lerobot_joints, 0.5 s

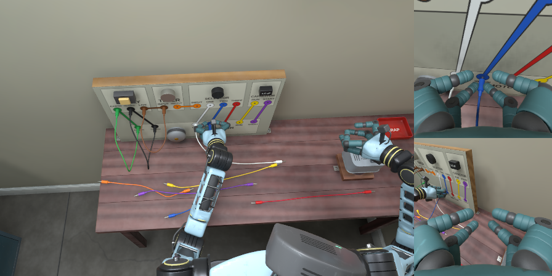R joints 5 44 30 134 76 -79 85, 471 -294 1139, 79 45 -42, 50 -87 0, 25, tips 19 -21 109, 19 21 110, -19 17 131, -19 -17 131. L joints 19 -1 -23 101 -22 -65 119, 630 117 940, 87 7 -49, 8 -100 0, 25, tips 19 20 109, 19 -21 109, -19 -15 132, -19 8 130. Torso joints 687. Base. Camera 29 167 1996, 46 -3 -89, -6 -100 0
{"right_j1.pos": 5.5, "right_j2.pos": 44.2, "right_j3.pos": 30.4, "right_j4.pos": 133.9, "right_j5.pos": 75.9, "right_j6.pos": -78.9, "right_j7.pos": 85.4, "right_grip.pos": 22, "right_thumb_x.pos": 18.6, "right_thumb_y.pos": -20.6, "right_thumb_z.pos": 109.2, "right_index_x.pos": 18.6, "right_index_y.pos": 20.5, "right_index_z.pos": 109.5, "right_middle_x.pos": -18.6, "right_middle_y.pos": 17.1, "right_middle_z.pos": 131.0, "right_ring_x.pos": -18.6, "right_ring_y.pos": -16.6, "right_ring_z.pos": 131.0, "left_j1.pos": 19.0, "left_j2.pos": -0.9, "left_j3.pos": -22.9, "left_j4.pos": 101.1, "left_j5.pos": -21.6, "left_j6.pos": -64.8, "left_j7.pos": 119.1, "left_grip.pos": 23, "left_thumb_x.pos": 18.6, "left_thumb_y.pos": 20.4, "left_thumb_z.pos": 109.4, "left_index_x.pos": 18.6, "left_index_y.pos": -21.1, "left_index_z.pos": 109.4, "left_middle_x.pos": -18.6, "left_middle_y.pos": -15.1, "left_middle_z.pos": 132.2, "left_ring_x.pos": -18.6, "left_ring_y.pos": 7.7, "left_ring_z.pos": 130.5, "t1.pos": 687.3, "forward.pos": 0.0, "left.pos": 0.0, "turn_left.pos": 0.0}

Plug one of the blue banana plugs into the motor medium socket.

{"right_j1.pos": 5.5, "right_j2.pos": 44.2, "right_j3.pos": 30.4, "right_j4.pos": 133.8, "right_j5.pos": 75.9, "right_j6.pos": -78.8, "right_j7.pos": 85.2, "right_grip.pos": 23, "right_thumb_x.pos": 18.6, "right_thumb_y.pos": -21.0, "right_thumb_z.pos": 108.9, "right_index_x.pos": 18.6, "right_index_y.pos": 20.5, "right_index_z.pos": 109.7, "right_middle_x.pos": -18.6, "right_middle_y.pos": 17.8, "right_middle_z.pos": 130.6, "right_ring_x.pos": -18.6, "right_ring_y.pos": -16.6, "right_ring_z.pos": 131.0, "left_j1.pos": 19.3, "left_j2.pos": -0.9, "left_j3.pos": -22.8, "left_j4.pos": 100.6, "left_j5.pos": -21.6, "left_j6.pos": -64.3, "left_j7.pos": 119.2, "left_grip.pos": 23, "left_thumb_x.pos": 18.6, "left_thumb_y.pos": 19.9, "left_thumb_z.pos": 108.8, "left_index_x.pos": 18.6, "left_index_y.pos": -21.3, "left_index_z.pos": 109.5, "left_middle_x.pos": -18.6, "left_middle_y.pos": -3.9, "left_middle_z.pos": 128.2, "left_ring_x.pos": -18.6, "left_ring_y.pos": 2.8, "left_ring_z.pos": 130.5, "t1.pos": 687.3, "forward.pos": 0.1, "left.pos": 0.0, "turn_left.pos": 0.0}
